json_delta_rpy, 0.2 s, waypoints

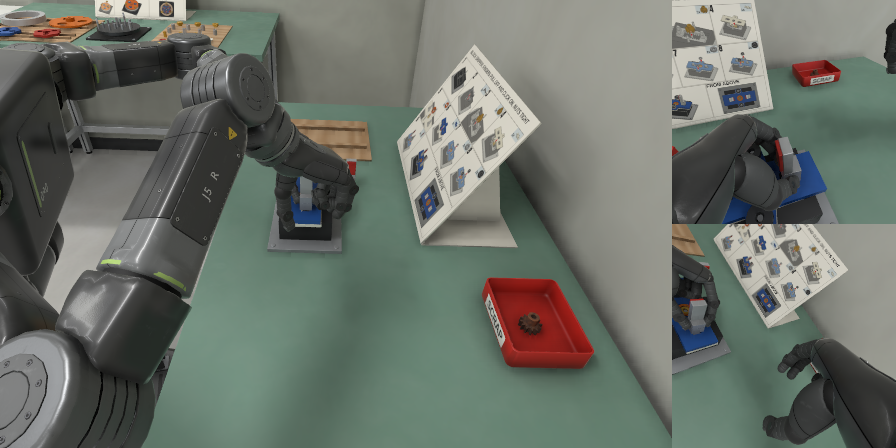R 480 -209 187, 0 0 -100, 96 28 0, 56, tips 15 12 125, 24 82 125, 6 82 125, -10 40 66, -21 39 59. L 508 -25 88, -10 -57 -82, -97 22 -4, 16, tips 16 -31 124, 24 -61 125, 7 -61 125, -10 -43 56, -22 -42 51. Base. Camera 378 -688 557, 22 76 -62, 97 -24 4

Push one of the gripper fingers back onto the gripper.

{"right": {"position": {"x": 1.2, "y": -0.4, "z": -0.1}, "thumb": {"thumb_x": -0.1, "thumb_y": -0.1, "thumb_z": 0.0}, "index": {"index_x": 0.0, "index_y": 0.4, "index_z": -0.1}, "middle": {"middle_x": 0.0, "middle_y": 0.1, "middle_z": 0.0}, "ring": {"ring_x": -0.1, "ring_y": -0.1, "ring_z": -0.1}, "little": {"little_x": 0.3, "little_y": 0.0, "little_z": 0.1}}, "left": {"position": {"x": -0.1, "y": -0.1, "z": -2.1}, "rotation": {"roll": 0.7, "pitch": 0.7, "yaw": 0.3}, "grip": 0.01, "thumb": {"thumb_x": 2.2, "thumb_y": -30.1, "thumb_z": -12.1}, "index": {"index_x": -2.4, "index_y": 14.5, "index_z": -5.6}, "middle": {"middle_x": -2.6, "middle_y": 15.8, "middle_z": -7.9}, "ring": {"ring_x": -0.2, "ring_y": -0.3, "ring_z": -0.2}, "little": {"little_x": 0.4, "little_y": 0.0, "little_z": 0.0}}, "base": {"forward": -0.1, "left": -0.2, "turn_left": 0.0}}
